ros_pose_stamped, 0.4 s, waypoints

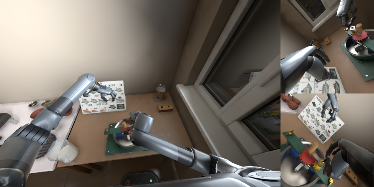R 426 11 213, 0 1 -100, 96 29 1, 5, tips 16 30 107, 25 58 109, 6 45 63, -14 42 57. L 618 198 242, 1 -2 -100, -13 99 -2, 33, tips 17 -22 124, 26 -72 125, 6 -72 125, -13 -40 67. Base. Head -4 46. Camera 130 -6 798, 69 -5 -72, -7 -100 0
right_pose: {position: {x: 0.4257, y: 0.0106, z: 0.2130}, orientation: {x: -0.595, y: -0.803, z: -0.004, w: 0.001}}
right_gripper: {position: 0.0047}
right_thumb: {thumb_x: 0.0161, thumb_y: 0.0301, thumb_z: 0.1074}
right_index: {index_x: 0.0249, index_y: 0.0575, index_z: 0.1095}
right_middle: {middle_x: 0.0056, middle_y: 0.0450, middle_z: 0.0633}
right_ring: {ring_x: -0.0135, ring_y: 0.0423, ring_z: 0.0568}
left_pose: {position: {x: 0.6180, y: 0.1981, z: 0.2420}, orientation: {x: -0.067, y: 0.998, z: -0.010, w: 0.006}}
left_gripper: {position: 0.0333}
left_thumb: {thumb_x: 0.0166, thumb_y: -0.0222, thumb_z: 0.1238}
left_index: {index_x: 0.0258, index_y: -0.0720, index_z: 0.1251}
left_middle: {middle_x: 0.0056, middle_y: -0.0720, middle_z: 0.1251}
left_ring: {ring_x: -0.0131, ring_y: -0.0403, ring_z: 0.0665}
base: {forward: 0.0000, left: 0.0000, turn_left: 0.000}
head: {pan: -0.072, tilt: 0.802}

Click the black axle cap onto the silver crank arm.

right_pose: {position: {x: 0.4238, y: 0.0154, z: 0.2041}, orientation: {x: -0.596, y: -0.803, z: -0.004, w: 0.001}}
right_gripper: {position: 0.0000}
right_thumb: {thumb_x: 0.0183, thumb_y: 0.0391, thumb_z: 0.1039}
right_index: {index_x: 0.0239, index_y: 0.0480, index_z: 0.1039}
right_middle: {middle_x: 0.0056, middle_y: 0.0450, middle_z: 0.0632}
right_ring: {ring_x: -0.0133, ring_y: 0.0415, ring_z: 0.0572}
left_pose: {position: {x: 0.6180, y: 0.1978, z: 0.2420}, orientation: {x: -0.067, y: 0.998, z: -0.010, w: 0.006}}
left_gripper: {position: 0.0338}
left_thumb: {thumb_x: 0.0166, thumb_y: -0.0223, thumb_z: 0.1238}
left_index: {index_x: 0.0261, index_y: -0.0723, index_z: 0.1251}
left_middle: {middle_x: 0.0056, middle_y: -0.0723, middle_z: 0.1251}
left_ring: {ring_x: -0.0131, ring_y: -0.0403, ring_z: 0.0666}
base: {forward: 0.0000, left: 0.0000, turn_left: -0.001}
